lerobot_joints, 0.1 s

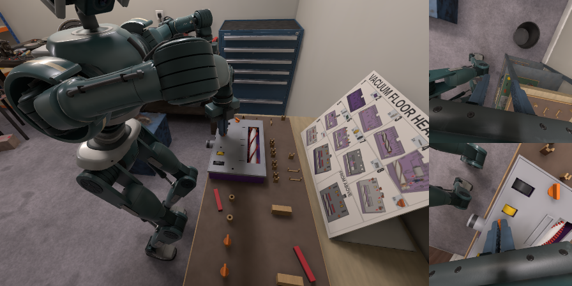R joints 108 8 -114 104 -77 66 140, 369 24 70, 0 0 -100, 77 64 0, 4. L joints 118 95 -100 140 -79 103 -45, 260 346 165, 0 1 -100, 100 0 0, 40. Torso joints 354. Base. Camera 430 -528 507, -13 74 -66, 99 14 -4
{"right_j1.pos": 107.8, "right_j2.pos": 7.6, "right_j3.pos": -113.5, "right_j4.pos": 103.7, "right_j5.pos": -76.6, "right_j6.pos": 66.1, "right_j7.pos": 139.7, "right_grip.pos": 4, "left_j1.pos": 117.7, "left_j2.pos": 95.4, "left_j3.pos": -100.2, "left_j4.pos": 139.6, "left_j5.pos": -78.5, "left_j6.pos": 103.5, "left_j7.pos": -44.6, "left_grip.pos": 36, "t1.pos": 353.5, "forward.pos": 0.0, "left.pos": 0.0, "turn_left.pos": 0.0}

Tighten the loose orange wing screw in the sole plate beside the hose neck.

{"right_j1.pos": 107.9, "right_j2.pos": 7.6, "right_j3.pos": -113.6, "right_j4.pos": 103.9, "right_j5.pos": -77.0, "right_j6.pos": 65.8, "right_j7.pos": 140.5, "right_grip.pos": 17, "left_j1.pos": 117.7, "left_j2.pos": 95.5, "left_j3.pos": -100.2, "left_j4.pos": 139.6, "left_j5.pos": -78.5, "left_j6.pos": 103.5, "left_j7.pos": -44.6, "left_grip.pos": 36, "t1.pos": 353.5, "forward.pos": -0.1, "left.pos": 0.1, "turn_left.pos": 0.0}
